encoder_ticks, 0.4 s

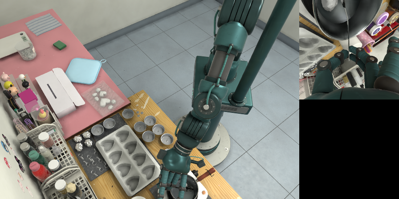R joints -75 35 107 9 0 -32, 248 664 120, 31 56 -77, -33 82 46, 0, tips 0 -11 144, 35 89 140, 12 6 146, -12 6 146, -35 87 141. Camera 253 925 960, 10 -59 -80, -99 -16 0
1190,2445,3260,2154,2046,1682,0,0,-11,144,35,89,140,12,6,146,-12,6,146,-35,87,141

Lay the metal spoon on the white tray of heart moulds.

1207,2423,3243,2122,2092,1680,0,0,0,139,35,83,143,12,-2,142,-12,-2,142,-35,88,140
